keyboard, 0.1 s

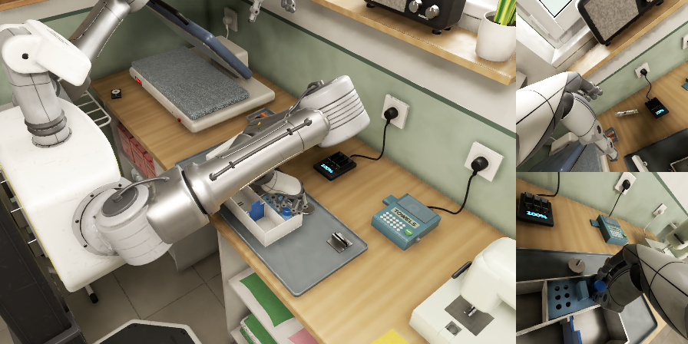R 74 867 823, 2 100 3, 100 -2 -6, 18, tips 16 33 133, 26 68 135, 6 67 134, -11 46 60. L 34 434 1098, 0 100 0, -78 0 -62, 104, tips 9 10 133, 25 -112 135, 6 -113 135, -11 -113 131. Camera 938, 0 66 75, 100 1 0

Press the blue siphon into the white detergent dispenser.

R> r4 x15
